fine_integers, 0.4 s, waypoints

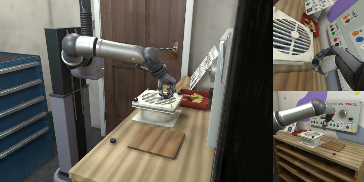R 575 -218 151, -1 -1 -100, 62 79 -2, 15, tips 12 24 104, 20 52 105, 5 52 105, -9 36 47. Base. Camera 777 -1035 463, -36 87 -33, 92 38 0
57486,-21800,15126,-10256,-29598,212,1480,1242,2427,10375,1990,5170,10468,545,5163,10517,-864,3616,4677,0,0,0

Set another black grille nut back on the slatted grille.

59624,-19249,14298,-773,-31392,86,14,1306,3719,9994,1901,4692,10310,485,4529,10268,-860,3554,4720,8,16,1
